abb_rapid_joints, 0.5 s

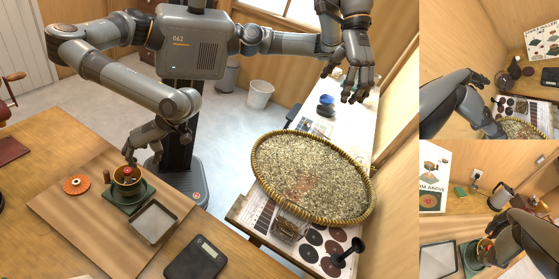R joints 83 56 -76 93 -107 115 -39, 525 -187 1011, 0 1 -100, -1 -100 -1, 41, tips 17 17 124, 26 75 125, 6 75 124, -13 40 67. L joints 55 86 -12 117 86 -96 43, 523 306 1281, 0 0 -100, -100 0 0, 96, tips 17 13 122, 29 -106 123, 6 -107 125, -18 -107 121. Torso joints 668. Base. Camera 1018 -179 1557, -71 25 -66, 19 97 16
T_ROB_R: MoveAbsJ [82.9,55.8,-76.3,93.3,-107.0,114.7,-39.4], vmax, fine, tool0;
T_ROB_R: g_MoveTo 40.9;
T_ROB_R: Set_thumb [17.1,17.4,123.9];
T_ROB_R: Set_index [26.1,74.7,124.6];
T_ROB_R: Set_middle [5.6,74.9,124.4];
T_ROB_R: Set_ring [-13.1,40.3,66.8];
T_ROB_L: MoveAbsJ [54.7,86.3,-12.4,117.3,86.0,-96.2,43.2], vmax, fine, tool0;
T_ROB_L: g_MoveTo 96.0;
T_ROB_L: Set_thumb [16.9,12.7,121.9];
T_ROB_L: Set_index [29.1,-106.0,123.5];
T_ROB_L: Set_middle [5.6,-106.9,124.6];
T_ROB_L: Set_ring [-18.0,-107.0,121.0];
Set_torso [668.4];
Set_base [0.0,0.0,0.0];

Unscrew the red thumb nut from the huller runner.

T_ROB_R: MoveAbsJ [89.0,57.2,-95.3,82.9,-75.9,108.8,0.6], vmax, fine, tool0;
T_ROB_R: g_MoveTo 36.5;
T_ROB_R: Set_thumb [16.5,20.0,123.9];
T_ROB_R: Set_index [26.4,73.2,124.3];
T_ROB_R: Set_middle [5.6,73.6,124.5];
T_ROB_R: Set_ring [-13.1,40.3,67.0];
T_ROB_L: MoveAbsJ [54.5,86.4,-12.3,117.3,86.0,-96.1,43.2], vmax, fine, tool0;
